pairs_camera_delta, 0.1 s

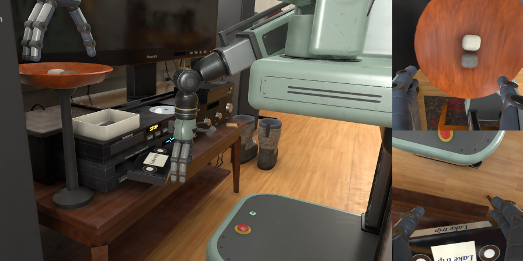R -33 104 875, -4 95 31, -20 29 -93, 111, tips 0 -65 145, 12 63 147, -12 63 147. L -269 -162 637, -4 95 30, 46 -25 85, 126, tips 0 75 145, 12 -74 147, -12 -74 147. Camera 417, 4 -95 -30

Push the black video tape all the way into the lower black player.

R: position x=-5 y=+1 z=+1 grip=+1 thumb thumb_x=+0 thumb_y=+0 thumb_z=+0 middle middle_x=+0 middle_y=+1 middle_z=+0 | L: rotation rx=+0.0 ry=+0.0 rz=+0.1
